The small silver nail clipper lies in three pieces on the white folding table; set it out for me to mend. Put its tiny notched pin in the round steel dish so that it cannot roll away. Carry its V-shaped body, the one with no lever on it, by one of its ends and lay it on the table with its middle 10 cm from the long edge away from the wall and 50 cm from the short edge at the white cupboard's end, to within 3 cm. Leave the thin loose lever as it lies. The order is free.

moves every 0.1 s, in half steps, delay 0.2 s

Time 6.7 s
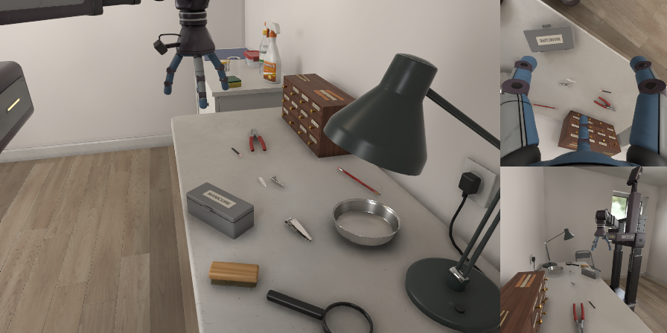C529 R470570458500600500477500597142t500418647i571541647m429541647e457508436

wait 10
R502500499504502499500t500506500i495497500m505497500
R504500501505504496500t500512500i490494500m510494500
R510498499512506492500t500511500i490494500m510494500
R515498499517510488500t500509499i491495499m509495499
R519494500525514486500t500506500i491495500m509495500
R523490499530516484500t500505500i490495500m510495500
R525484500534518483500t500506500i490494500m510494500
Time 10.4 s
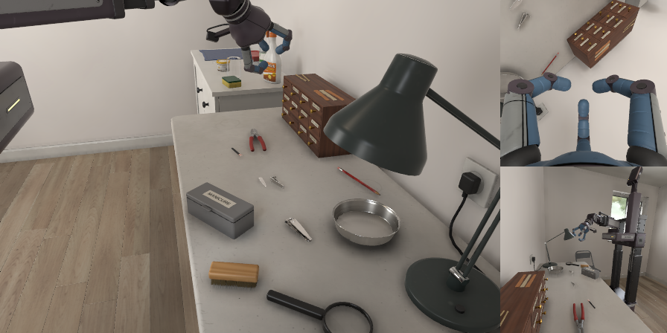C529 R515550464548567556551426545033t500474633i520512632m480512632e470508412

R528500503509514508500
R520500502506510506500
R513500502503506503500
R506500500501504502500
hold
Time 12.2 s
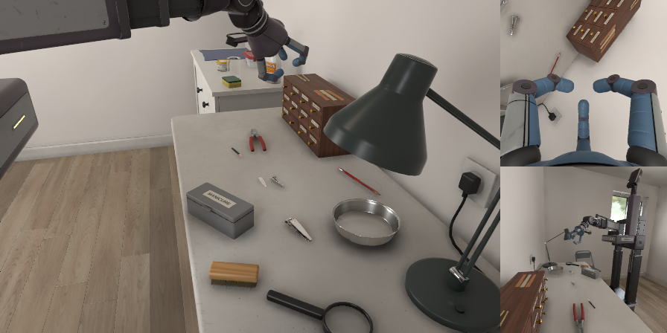C529 R523559465550568554562428533032t500476633i521512632m479512632e475518414

R500564500e503554503
R500564500e503554501
R500562500e503554501
R500560500e502554499
R500560500e502554499
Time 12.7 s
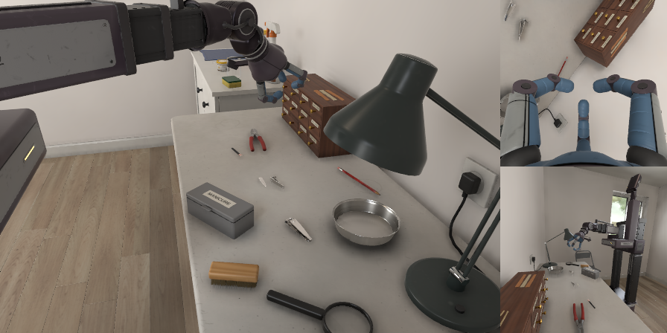C529 R523572465549569553563430534032t500476633i521512632m479512632e476531414

R500560500e502554499
R500560500e502554499
R500560500e502554499
R500560500e502554499
R500560500e502554499
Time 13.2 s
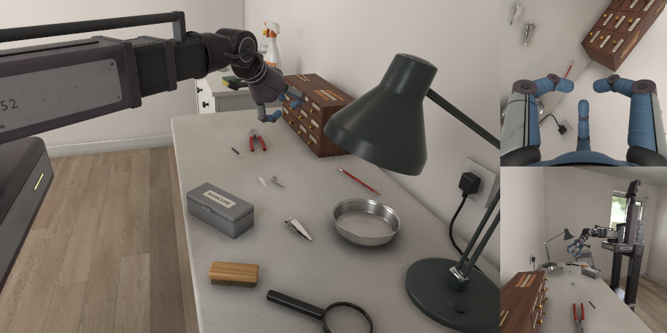C529 R523585465549569553562429534032t500476633i521512632m479512632e475543414

R500560500e502554499
R500562500e503554501
R500560500e502554499
R500562500e503554501
R500560500e502554499
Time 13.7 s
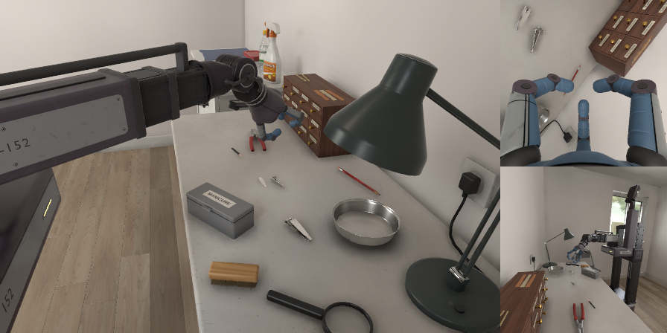C529 R523597465549569553562429534032t500476633i521512632m479512632e475556414

R500562500e503554501
R500560500e502554499
R500560500e502554499
R500560500e502554499
R500556500e499554498
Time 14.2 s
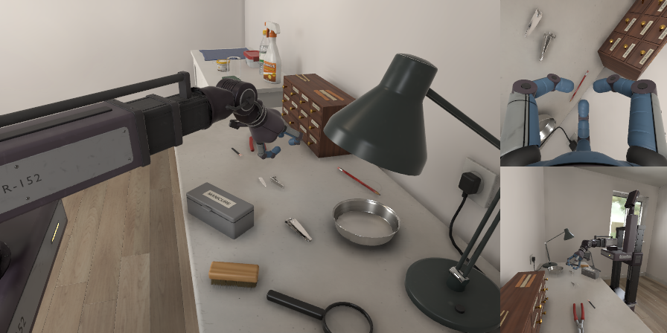C529 R523609465549569553562429534032t500476633i521512632m479512632e475568414

R500548500e496554495
R500536500e499542496
R500524500e499526496
hold
hold
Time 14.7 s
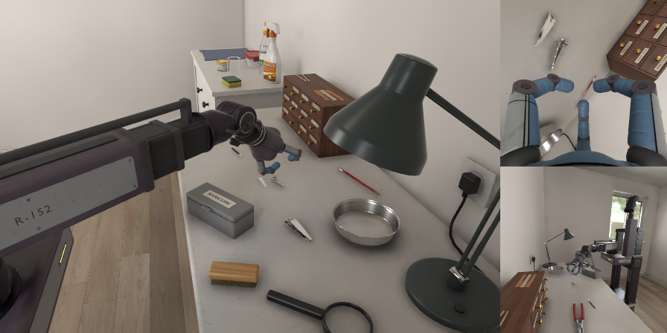C529 R523620465550568554562428533032t500476633i521512632m479512632e475579414

hold
R500506500497500503500
R502514499494500506500
R502526499487500513500
R503536501481500519500
R503546501475500525500
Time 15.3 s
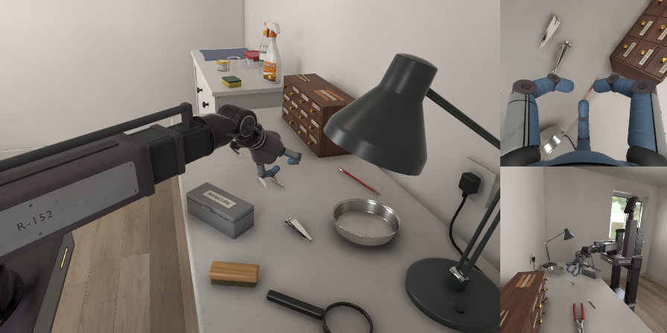C529 R523622465549570552563430534032t500476633i521512632m479512632e477579415

R503550503469500529500
R503550503468500529500
R503546503466500530500
R503540503466500532500
R503534503466500532500
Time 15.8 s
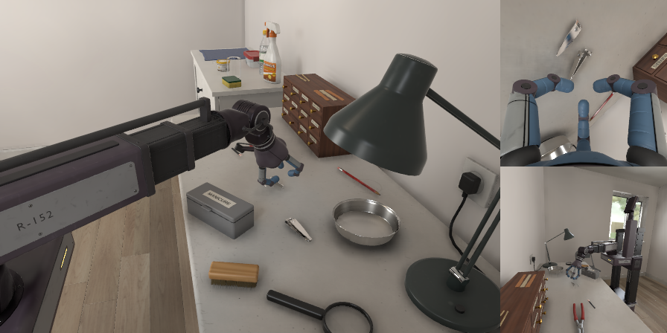C529 R523633465533587536575452546032t500476633i521512632m479512632e487579426

R503528503468500529500
R503520503471500526500
R503514503474500523500
R503508501478500522500
R503506501483500518500
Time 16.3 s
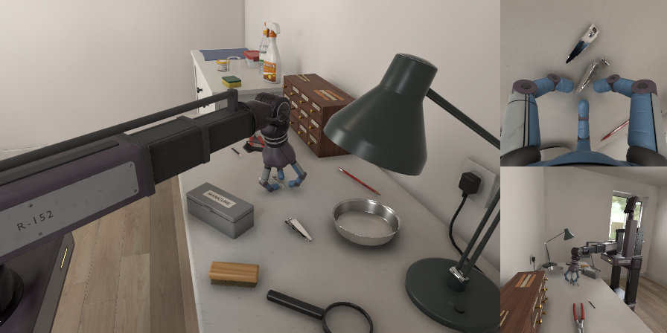C529 R523640465513598513582482555032t500476633i521512632m479512632e499579440

R503502501486500515500
R501502502490500509500
R500500500492500507500
hold
hold
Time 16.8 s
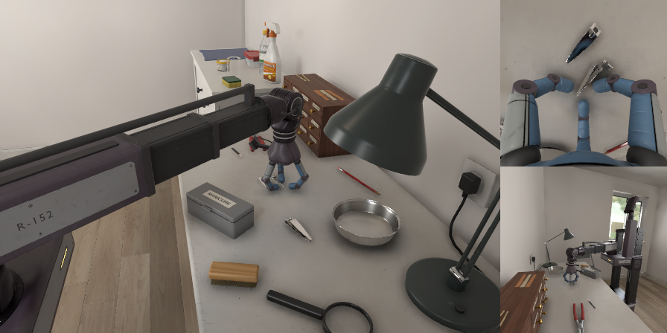C529 R523641465501600501583499556032t500476633i521512632m479512632e506579446

hold
hold
R500502500
R500504500
hold
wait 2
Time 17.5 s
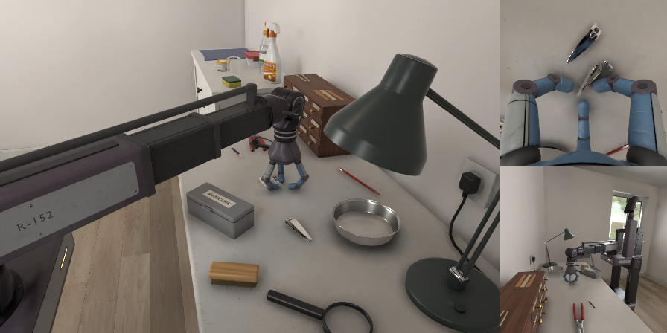C529 R523641465500600500583500556032t500476632i521512632m479512632e506580447

Rt500501501i499499501m501499501
Rt500504500i496498500m504498500
hold
Rt500504500i496498500m504498500
Rt500503501i496498501m504498501
Rt500503501
Rt500503500i496498500m504498500
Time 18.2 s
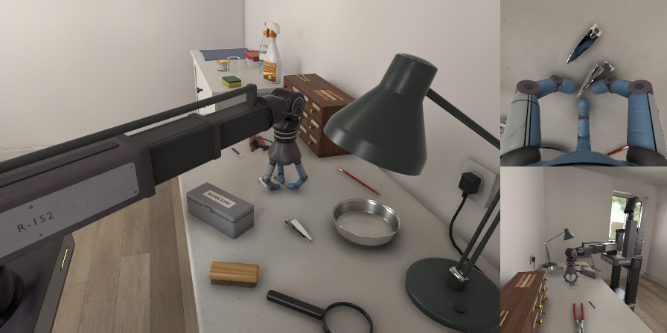C529 R523641465500600500583500556023t500480632i517510632m483510632e506580447

Rt500504500i496497500m504497500
Rt500504500i496497500m504497500
Rt500504501i496498501m504498501
Rt500504501i496498501m504498501
Rt500504501i496498501m504498501
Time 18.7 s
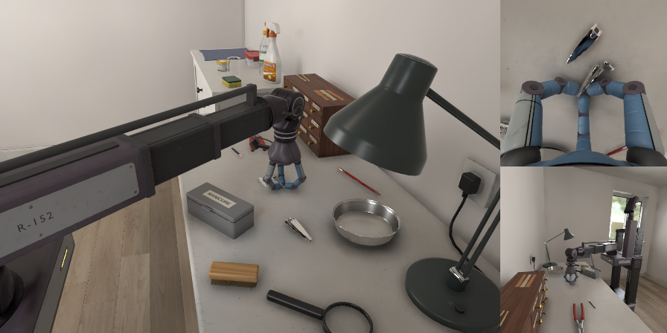C529 R523641465500600500583500556010t500486632i511506632m489506632e506580447

Rt500499500i496497500m504497500
Ri496497500m504497500
Rt500501499i499499499m501499499
Rt500505498i496498497m504498497
Rt500507497i494497495m506497495
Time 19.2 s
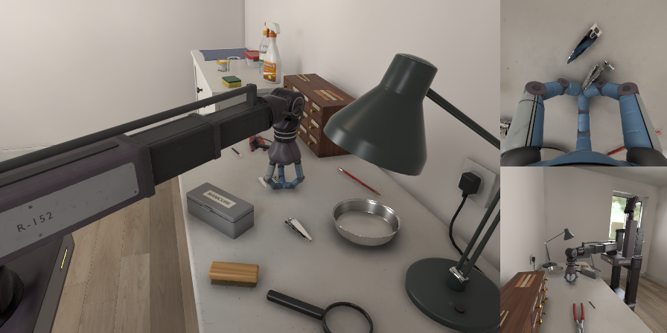C529 R523641465500600500583500556003t500487632i507504633m493504633e506580447

Ri493496495
hold
R500500500501500497500
R500500500505500496500
R500500500508500493500
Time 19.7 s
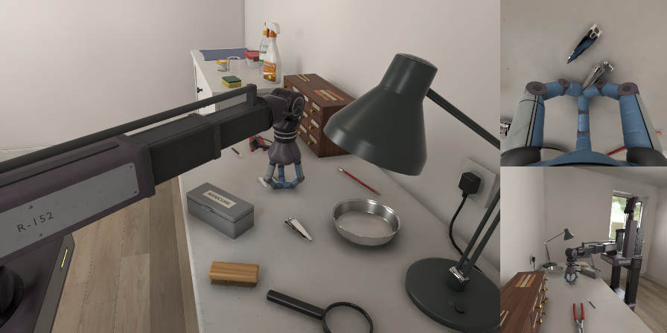C529 R523641465500600500583500556002t500489632i507504632m493504632e506580447

R500498500513500489500
R499496498517500482500
R497492499524500477500
R497488497527500474500
R497482497529500474500
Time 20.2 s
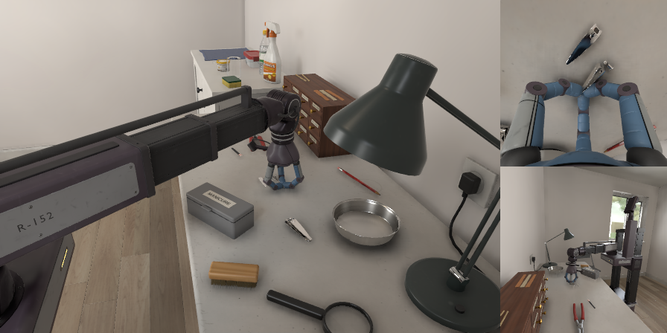C529 R523641465508599508583489555002t500489632i507504632m493504632e500580440

R497478497527500474500
R497476497524500477500
R499480498520500483500
R499484498513500487500
hold
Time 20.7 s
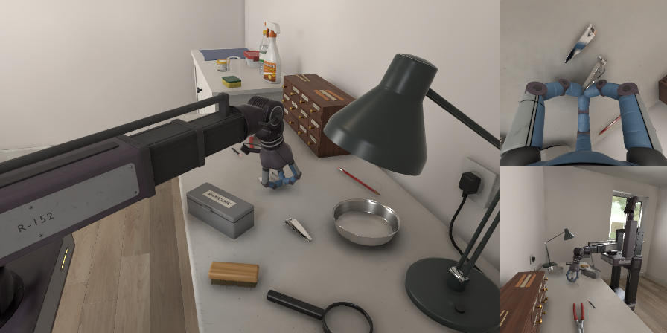C529 R523637465526592528578463550002t500489632i507504632m493504632e489580429

R500496500503500497500
hold
hold
hold
R499496498503500497500
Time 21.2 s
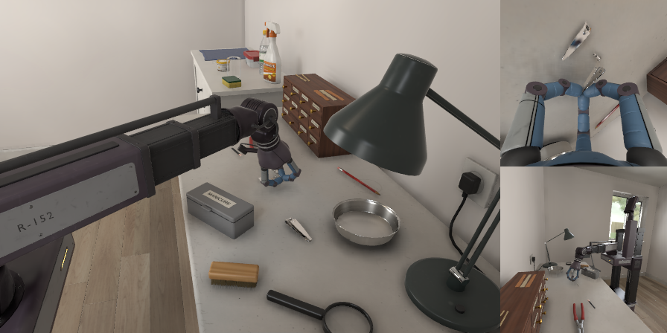C529 R523635465530590532576457548002t500489632i507504632m493504632e488580427

R497492499506500494500
R490482501515500487500
R478472509522498482500
R451460522529494480500
R425452535533492479500
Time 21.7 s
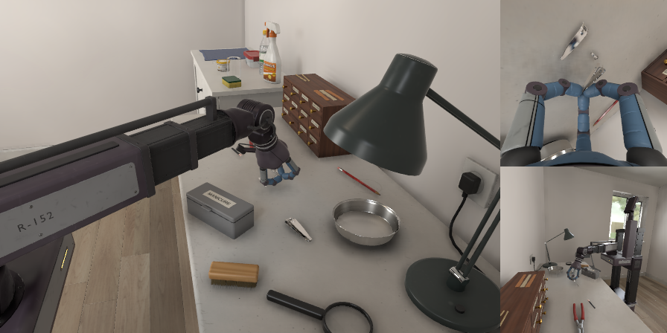C529 R522632466535585539573449545002t500489632i507504632m493504632e483580424

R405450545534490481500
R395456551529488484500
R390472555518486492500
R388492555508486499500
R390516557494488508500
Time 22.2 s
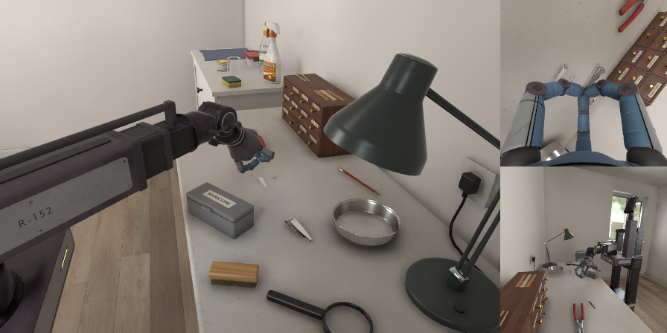C529 R502622476541570559562431537002t500489632i507504632m493504632e462580420

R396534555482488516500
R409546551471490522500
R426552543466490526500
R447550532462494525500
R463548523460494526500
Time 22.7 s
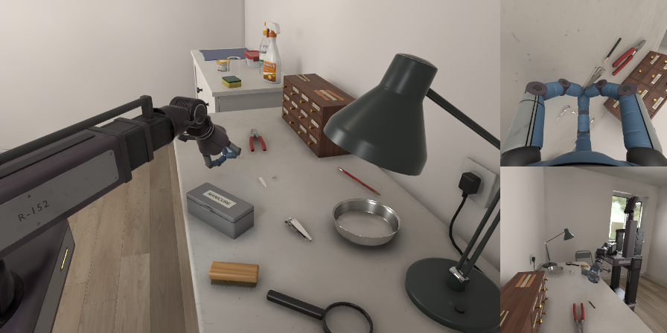C529 R480629487528581552566444551002t500489632i507504632m493504632e451580433

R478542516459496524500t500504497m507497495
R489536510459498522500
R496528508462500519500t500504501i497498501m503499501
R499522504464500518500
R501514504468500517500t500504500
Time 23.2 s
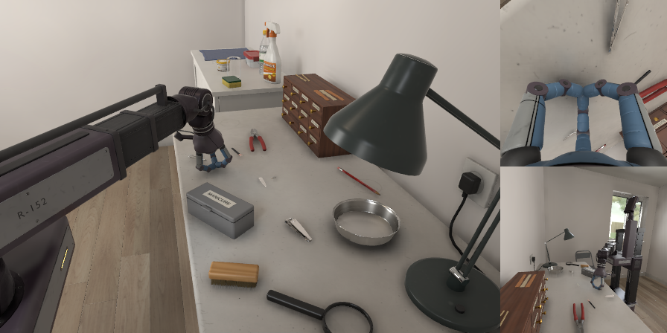C529 R474639490512596525572474565000t500491632i506504633m493503632e456580452

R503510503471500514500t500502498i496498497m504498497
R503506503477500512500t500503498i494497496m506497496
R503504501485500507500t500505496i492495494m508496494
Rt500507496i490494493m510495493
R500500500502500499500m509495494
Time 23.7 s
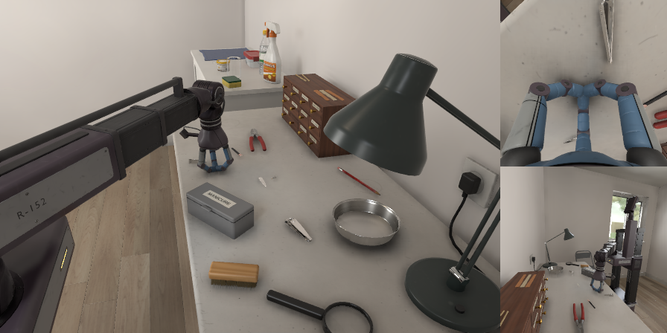C529 R474641490502600505573495568000t500492632i506503633m494503633e462580465

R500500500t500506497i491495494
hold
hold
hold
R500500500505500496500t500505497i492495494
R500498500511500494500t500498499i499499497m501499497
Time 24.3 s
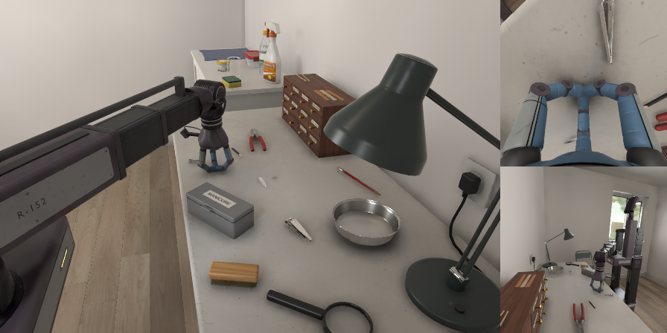C529 R474641490502600505573495568000t500493632i506503633m494503633e462580465

R499496498520500489500t500489500i509505499m491505499
R499490496529500486500t500485502i514508500m486509500
R498484494536500482500t500486502i513508501m487508501
R498476494540500481500
R497470497541496478500t500496499
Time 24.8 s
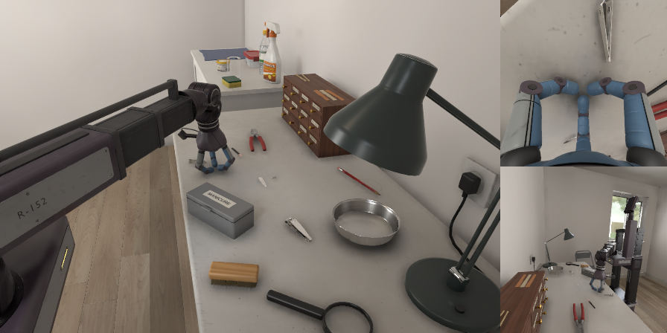C529 R474640490510597520572479566024t500479633i517510632m483510632e457580455

R494464500541492478500t500499499
R489462506536484476500
R487462511529478474500
R483468518519470473500
R482476521508466474500
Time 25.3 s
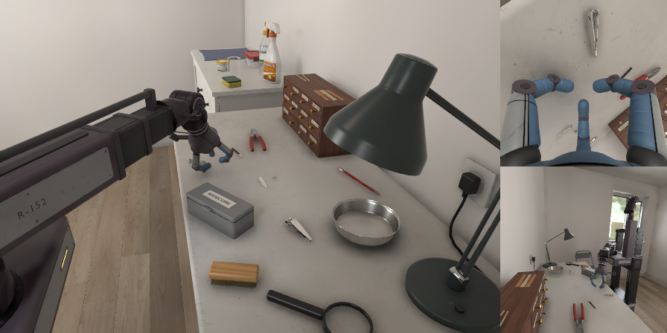C529 R472632492522585548561449561032t500476633i520512633m480512633e448580439

R481486525500462475500
R479492526496462474500
R477498526492460475500
R477504526486462477500
R480510528481462481500
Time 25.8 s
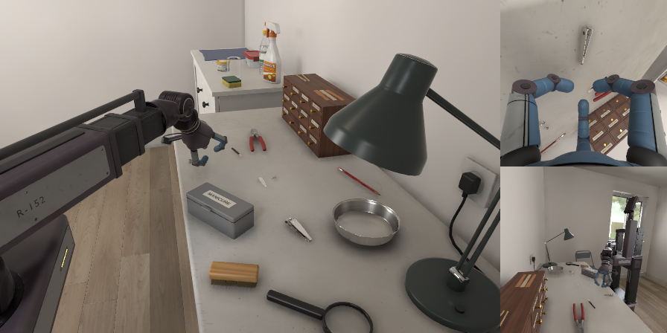C529 R468629497524579556530439573032t500476633i520512633m480512633e444580440

R483518526477464487500
R484528522470468493500
R487536519465474501500
R492540513458484507500
R497538509458490512500
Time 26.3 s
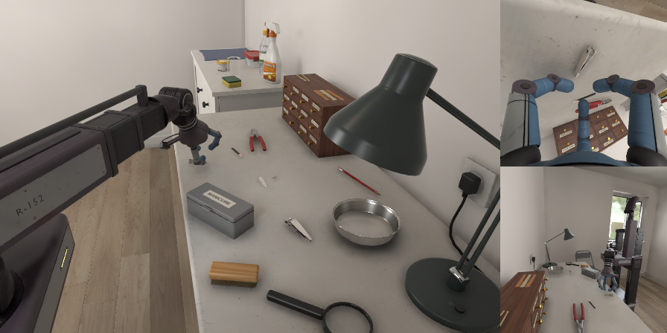C529 R464633502518587546504453588032t500476633i520512633m480512633e444580451

R500532506456496514500
R502524506459498516500
R501518504463500514500
R503512503468500512500
R501506504474500511500
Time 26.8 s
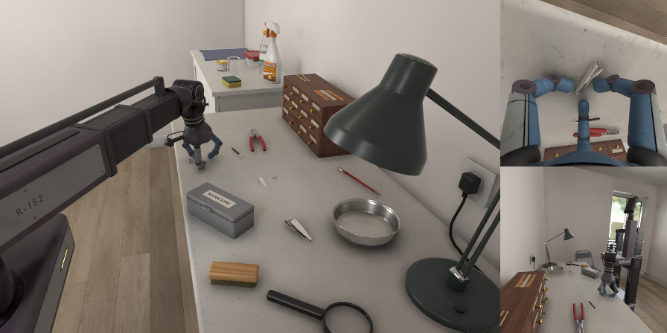C529 R463640503507598517502483599031t500476632i520512633m480512633e450580469

R501504504480500509500
R501502502487502504500t500499502
R503502501490502503500
Ri501501500
hold
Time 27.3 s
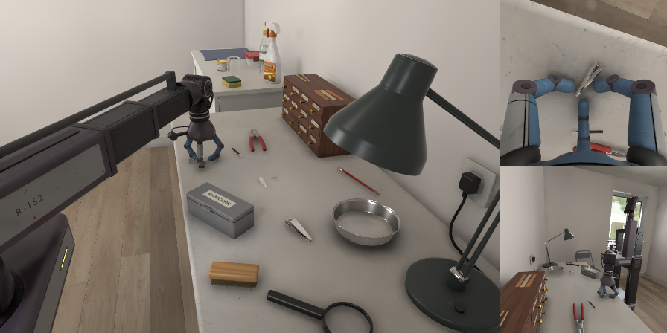C529 R463641503501600501503499600031t500477632i520512632m480512633e454580479

R500500500t500499502
Ri501501501
Rt500498502
Rt500501501i499499501m502499501
Rt500504501i497498501m504498501
hold
Rt500504500i496498500m504498500
Rt500503500i496498500m504498500
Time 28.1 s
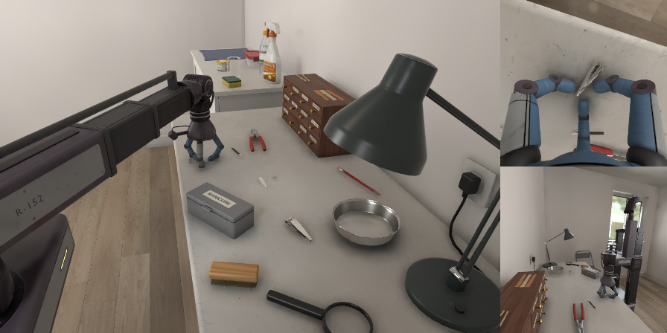C529 R463641503500600500503500600026t500479632i519511632m482510632e454580480

Rt500503500m504498500
Rt500503501i497498501m503498501
Rt500503501i497498501m503498501
Rt500503501i497498501m503498501
Rt500504501i496498501m504498501
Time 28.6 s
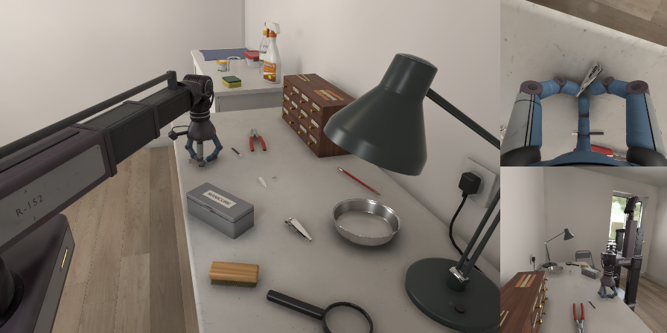C529 R463641503500600500503500600015t500485632i514508632m488507632e454580480

Rt500504501i496498501m504498501
Rt500504500i496498500m504498500
Rt500498500i496497500m504497500
Rt500498500i496497500m504497500
hold
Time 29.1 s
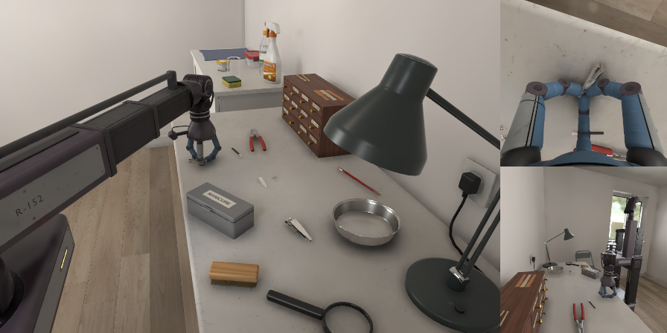C529 R463641503501600500503500600004t500489632i509506632m493505632e454580480

Ri496498500
Rt500502499i498499498m502499498
Rt500504498i495498496m505498496
Rt500506497i493496495m507496495
R501500497504500499500
R501500497508500498500
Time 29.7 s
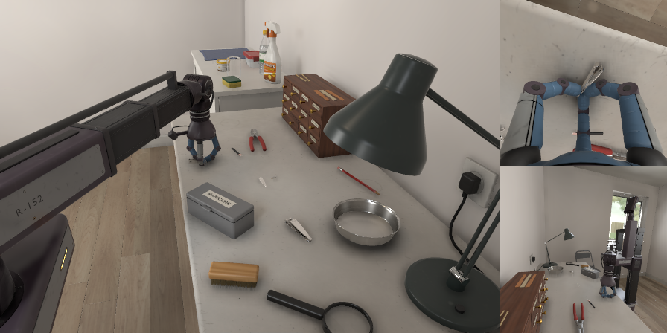C529 R463641503500600500503500600002t500488632i507504632m494503632e454580480

R501498497513500496500
R501498497519500494500
R501494496524500490500
R501490496532500488500
R499484496536500486500
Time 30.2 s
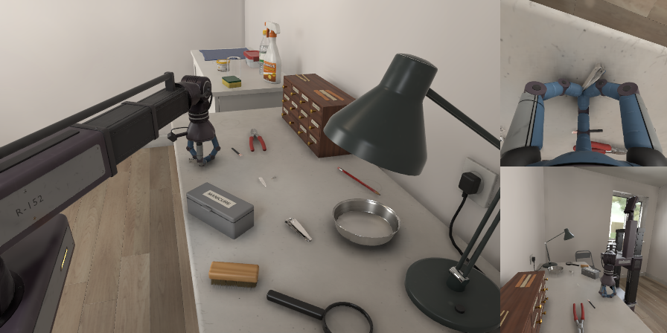C529 R463641503503600508503492600002t500489632i507504632m494503632e452580474

R499478496537500486500
R499476496536500486500
R499476496530500488500
R499482496523500493500
R499488498515500495500
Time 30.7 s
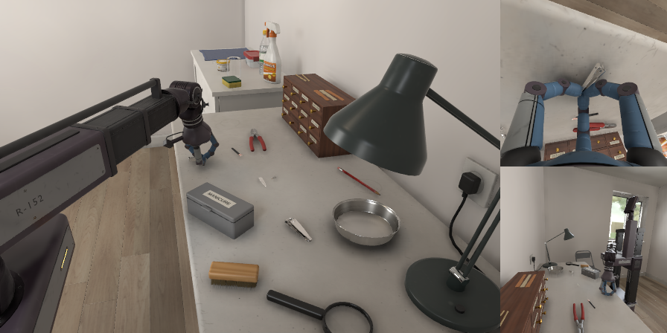C529 R463637503513593533501466594002t500489632i507504632m494503632e446580458

R500492500
R500496500504500499500
hold
hold
R500496500504500499500
